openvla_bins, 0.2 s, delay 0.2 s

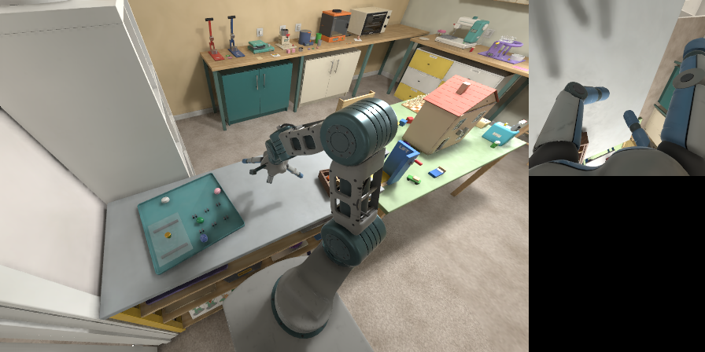R 34 -29 863, -5 24 97, 25 -94 24, 42, tips 0 -30 158, 124 0 138, 0 30 158, -124 0 138. Base. Head -25 49. Camera 1564, 0 -66 -75

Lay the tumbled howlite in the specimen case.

90 133 124 129 115 115 67 128 128 128 128 128 128 128 128 128 128 128 128 128 128 128 128 128
